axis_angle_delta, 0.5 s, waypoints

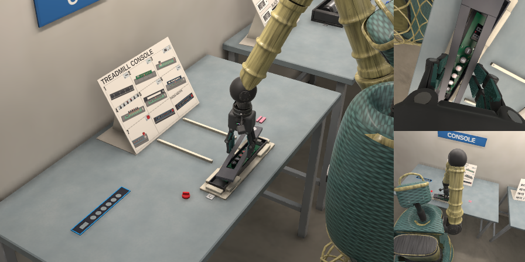R 506 -117 81, -1 0 -100, 100 -4 -1, 59. Base. Camera 136 1309 1171, 29 -77 -57, -94 -35 0

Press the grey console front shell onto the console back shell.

position: 0.0 -0.1 -0.5; rotation: 0.02 -0.01 -1.00 9.9; gripper: 4.9
